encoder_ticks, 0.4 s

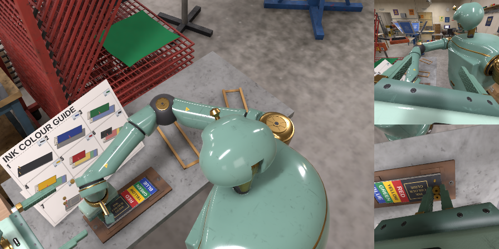R joints 101 -6 -107 74 -108 88 -111, 462 87 61, 0 0 -100, 28 96 0, 17. L joints 74 60 -34 96 -50 106 -101, 387 228 439, -35 -93 -7, -90 36 -23, 110. Torso joints 311. Base. Camera 8 410 1201, 27 -53 -80, -89 -45 0
3194,1976,830,2888,814,3051,787,17,2884,2734,1667,3145,1475,3249,897,110,311,0,0,2048

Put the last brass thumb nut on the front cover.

3189,1977,827,2909,806,3044,812,0,2884,2734,1667,3145,1475,3249,897,110,311,0,0,2048
